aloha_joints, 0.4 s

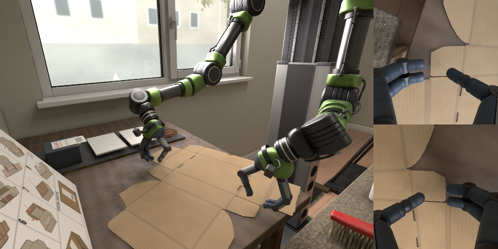R joints 2 32 51 51 -94 60, 653 -117 36, 16 26 -95, 37 -91 -19, 33, tips 0 -25 129, 12 24 131, -12 24 131. L joints 16 -1 96 51 -82 85, 529 235 37, 29 -10 -95, 28 -94 18, 32, tips 0 25 130, 12 -24 130, -12 -24 130. Torso joints 677. Base. Camera 926 486 410, -54 -77 -34, -82 58 -2
[0.277, -0.014, 1.678, 0.885, -1.426, 1.490, 0.25, 0.000, 0.025, 0.130, 0.012, -0.024, 0.130, -0.012, -0.024, 0.130, 0.033, 0.551, 0.888, 0.897, -1.634, 1.046, 0.26, 0.000, -0.025, 0.129, 0.012, 0.024, 0.131, -0.012, 0.024, 0.131, 0.677, 0.000, 0.000, 0.000]

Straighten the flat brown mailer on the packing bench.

[0.260, -0.011, 1.578, 0.896, -1.350, 1.426, 0.26, 0.000, 0.025, 0.129, 0.012, -0.024, 0.131, -0.012, -0.024, 0.131, 0.040, 0.587, 0.729, 0.894, -1.551, 0.943, 0.26, 0.000, -0.026, 0.130, 0.012, 0.024, 0.131, -0.012, 0.024, 0.131, 0.677, 0.000, 0.000, 0.000]
